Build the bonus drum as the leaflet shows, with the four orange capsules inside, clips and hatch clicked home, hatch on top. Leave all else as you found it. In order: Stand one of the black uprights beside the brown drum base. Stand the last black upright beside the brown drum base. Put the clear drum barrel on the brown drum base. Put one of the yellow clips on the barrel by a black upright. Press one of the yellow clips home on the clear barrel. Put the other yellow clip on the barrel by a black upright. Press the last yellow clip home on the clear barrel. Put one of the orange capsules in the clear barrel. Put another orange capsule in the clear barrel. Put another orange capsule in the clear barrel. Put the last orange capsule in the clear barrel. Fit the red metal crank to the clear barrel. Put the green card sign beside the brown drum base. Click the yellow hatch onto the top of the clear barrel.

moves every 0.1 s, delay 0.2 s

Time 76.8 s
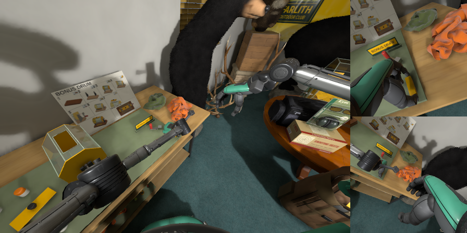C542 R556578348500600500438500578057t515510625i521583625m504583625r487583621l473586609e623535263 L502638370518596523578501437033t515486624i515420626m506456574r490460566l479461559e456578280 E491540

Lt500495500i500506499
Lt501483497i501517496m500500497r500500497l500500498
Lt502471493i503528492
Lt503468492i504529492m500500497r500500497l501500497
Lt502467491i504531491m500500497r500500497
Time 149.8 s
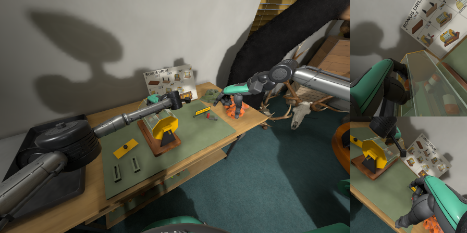C542 R556578348500600500438500578067t515492624i516603625m506546588r489542588l478545593e622535263 L475599377459590515541533415023t515472624i523435625m506434625r490457556l478459551e440558292 E491540

Rr500501496l501501496
Rt500505501i499495501m500500497 Lt500496499m500502499
Rt500511501i499489501 Lt500501500i500501500m500501500
Rt500512501i500488501r500500499 Li500499500m500499500
Rt500512500i500493499 Lt500501500i500498500m500498500
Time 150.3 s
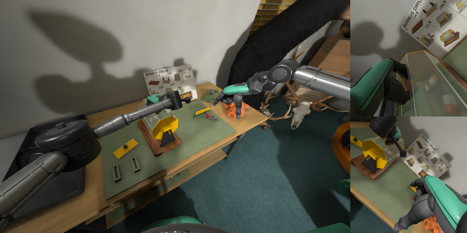C542 R556578348500600500438500578068t515489623i515602625m506543575r490540567l479539560e623535263 L475599377459590515541533415023t514472624i523435625m506434625r490457556l478459551e440558292 E491540

Rt500512500i500492499 Lt500502500i500497500m500497500
Rt500512500i500490500 Lt500503500i500496500m500497500
Rt500512500i500488500 Lt500505500i500494500m500495500r500501504l500501502
Rt500511500i500488500 Ll500502505
Rt500499500i500499500 Lt501503500r500502507l500501504
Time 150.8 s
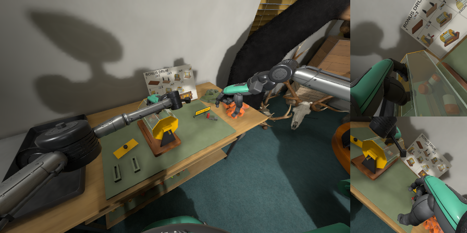C542 R556578348500600500438500578040t515509624i515585625m506543575r490540567l479539560e623535263 L475599377459590515541533415029t514475624i523432625m506430626r490457556l478459551e440558292 E491540

Rt500510498i501489498m500500498r500500498l500500499
Rt500499500i500497500m500500499r500500499l500500499 Li500499500r500500503l500500502
Rt500503500i500497500l500499500 Lr500500502
Rt500507499i500493499l501500500 Lr500500502
Rt502525494i503476493m500500498r500500498l500501498 Ll501500502
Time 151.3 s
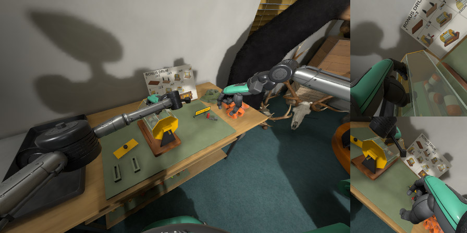C542 R556578348500600500437500578022t515520624i516571625m506543573r490540565l479539559e622535263 L475599377459590515541533415037t515479624i523427625m506427625r490459563l478460556e440558292 E491540

Rt500502500i500498500m500500501r500500501l500501500 Lr500500502
Rt500493502i499510502r500500501l500500501
R501503504500502500500t499487503 L501496501l500500501
R504510511500506500500i499507501 L504488502l500501501
R507519520500510500500 L506479504
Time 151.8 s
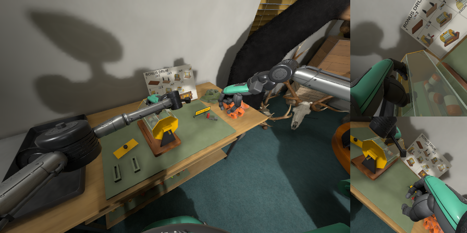C542 R556578348500600500438500578012t515527623i516565624m506543574r490540566l479539559e623535263 L475599377459590515541533415038t515479624i523427625m506427625r490459566l479460559e440558292 E491540

R510527529500515500500 L506473504500499500500
R513533536500518500500 L499470499499501499500
R514536539501520500500 L486471490498505497500
R513536539501520499500 L472476480498510495500e444496492
R512536538501520499500 L462485472497513494500e431500482
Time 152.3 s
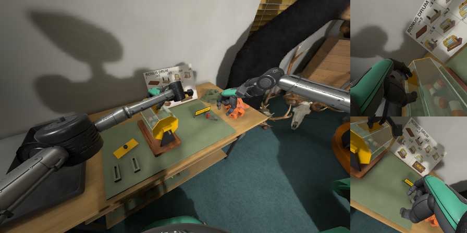C542 R560589360500600499455501589022t515521624i515572625m506543574r490540566l479539560e620539269 L477588378459590515540532414038t515479624i523427625m506427625r490459566l479461559e440554293 E491540

R512535538501521499500 L456493467496515493500e429504473
R513536539501521499500 L456496466495515493500e432504465
R514537540501521500500 L457496466495515493500e437501459
R514536540501521500500 L457496466495515493500e442497453
R514536539501520499500 L456497466495515493500e447493448
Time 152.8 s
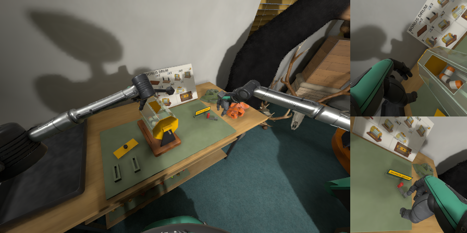C542 R568608380501600499489501599022t515521624i515572625m506543574r490540566l479539560e611547282 L459581364472594517523524406038t515479624i523427625m506426625r490459566l479461559e408554283 E491540

R513534537501519499500 L456495466495515493500
R511530531501517499500 L456496466494516494500
R508522523501513499500 L456496467494516494500
R505513515501508499500 L457496467493515494500
L457495466493515495500
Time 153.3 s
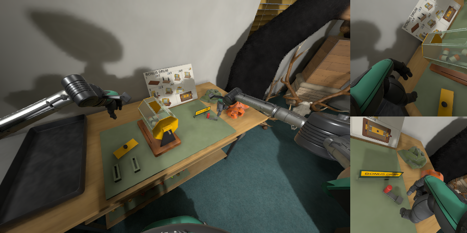C542 R575626399500600499523501597022t515521624i515572625m506543574r490540566l479539560e593556296 L437580347487598514498514401038t515479624i523427625m506426625r490459566l479461559e381550257 E491540

L458495467494515495500
R501499500501500500500 L460495469494514495500
L466496475495512496500
L475498482496509497500
L484499490497505498500
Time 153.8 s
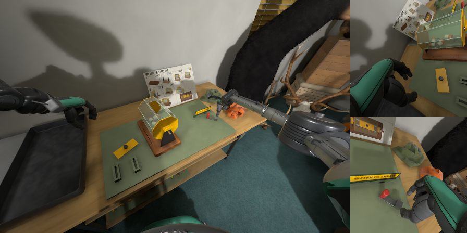C542 R576629403501600500529500596022t515521624i515572625m506543574r490540566l479539560e587558299 L415578331497600504472503404038t515479624i523427625m506426625r490459566l479461559e371539230 E491540

L493500495
hold
hold
hold
hold
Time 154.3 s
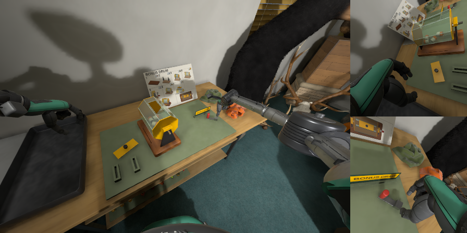C542 R577629403501600500529500596022t515521624i515572625m506543574r490540566l479539560e588558299 L408578325500600500464500407038t515479624i523427625m506426625r490459566l479461559e371536223 E491540

R501507499
R502515499500501500500
R502523499
R501525500
R500523499
R500517500 L500499500
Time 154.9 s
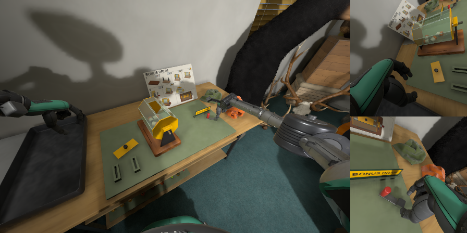C542 R577636402501600500530500595022t515521624i515572625m506543574r490540566l479539560e585560300 L408578325500600500464500407038t515479624i523427625m506426625r490459566l479461559e371536224 E491540

R500509500
hold
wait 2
Rt500506500i500495500
hold
Ri500495500
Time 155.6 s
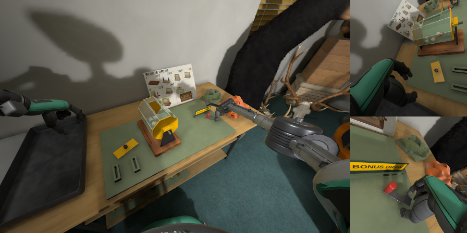C542 R577642402501600500530500595022t515521624i515572625m506543574r490540566l479539560e580563300 L408578325500600500464500407038t515479624i523427625m506426625r490459566l479461559e371536224 E491540

Rt500504500i500495500
Rt500504500i500495500
Rt500504500i500494500
Rt500504500i501494500
Rt500505498i501494498
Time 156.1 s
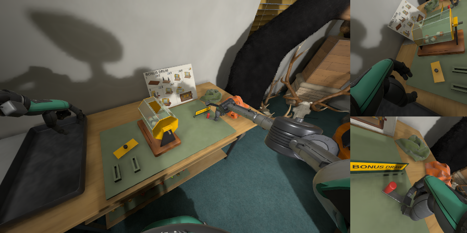C542 R577642402501600500530500595011t515529624i515565626m506543574r490540566l479539560e580563300 L408578325500600500464500407038t515479624i523427625m506426625r490459566l479461559e371536224 E491540

Rt502517495i503483494m500500497r500500497l500500498
Rt503528489i505474488
Rt503530488i505472487m500500497r500500497l501500497
Rt503531487i505471487m500500497r500500497
Rm500500497r500500497l501501498
